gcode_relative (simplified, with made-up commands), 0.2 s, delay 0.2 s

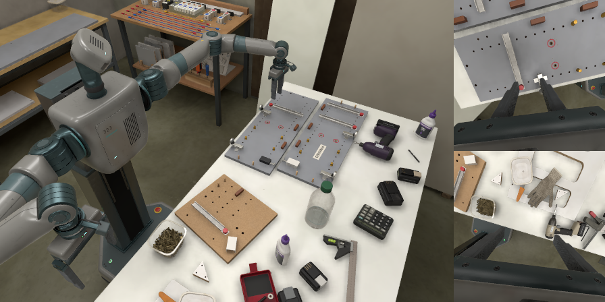R 424 -397 1166, 0 -1 -100, 18 -98 1, 122. L 375 822 942, 0 0 -100, -9 -100 0, 52. Base. Camera 939 -532 1971, -39 59 -71, 84 54 -2

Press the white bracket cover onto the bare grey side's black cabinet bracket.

T2 G91 G1 X12.6 Y-45.3 Z1.7 A0.0 B-0.1 C-3.3 S51.7
